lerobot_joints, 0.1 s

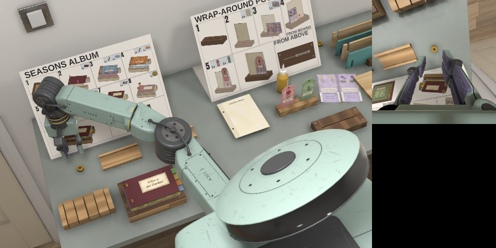R joints -3 99 -86 46 -86 99 -111, 836 303 106, 0 0 -100, 34 94 0, 34. Torso joints 618. Base. Camera -244 268 1337, 62 -19 -76, -39 -92 -9
{"j1.pos": -3.3, "j2.pos": 98.7, "j3.pos": -85.9, "j4.pos": 45.6, "j5.pos": -86.4, "j6.pos": 99.1, "j7.pos": -110.8, "grip.pos": 28, "t1.pos": 617.5, "forward.pos": 0.0, "left.pos": 0.0, "turn_left.pos": 0.0}

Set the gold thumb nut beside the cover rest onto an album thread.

{"j1.pos": -2.5, "j2.pos": 96.8, "j3.pos": -86.6, "j4.pos": 47.4, "j5.pos": -87.1, "j6.pos": 97.2, "j7.pos": -110.0, "grip.pos": 28, "t1.pos": 617.4, "forward.pos": 0.1, "left.pos": 0.1, "turn_left.pos": 0.0}
